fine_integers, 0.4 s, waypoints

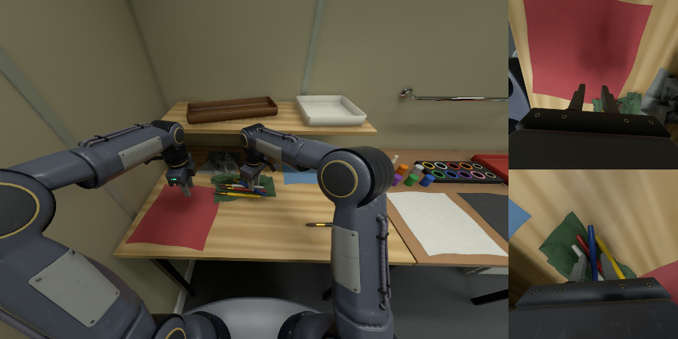R 515 1 49, 0 0 -100, -83 55 0, 28. L 459 234 91, 0 0 -100, 100 0 0, 30. Base. Head 0 42. Camera 56 1 550, 74 0 -67, 0 -100 0
51528,58,4886,14817,-27691,10,2768,45870,23417,9107,22180,22233,-26,3000,0,0,0,-12,7347

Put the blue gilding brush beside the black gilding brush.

51812,359,3577,14762,-27724,-62,2768,45890,23413,9098,22186,22240,-49,3000,21,23,-1,-12,7361
